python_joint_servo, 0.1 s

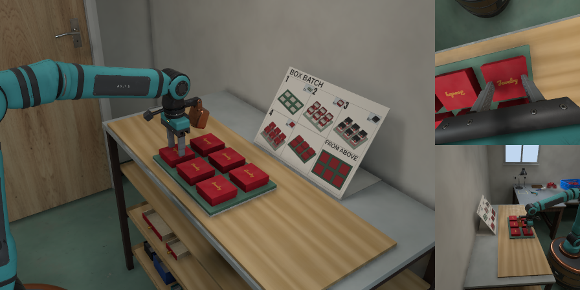R joints -23 3 103 0 73 9, 633 241 72, 0 0 -100, -24 97 0, 58. Camera 348 -932 780, 30 81 -50, 94 -34 0
arm.servo_j([-0.399, 0.058, 1.802, -0.001, 1.279, 0.161])
arm.gripper.move(0.058)

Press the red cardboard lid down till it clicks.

arm.servo_j([-0.399, 0.055, 1.790, -0.001, 1.294, 0.161])
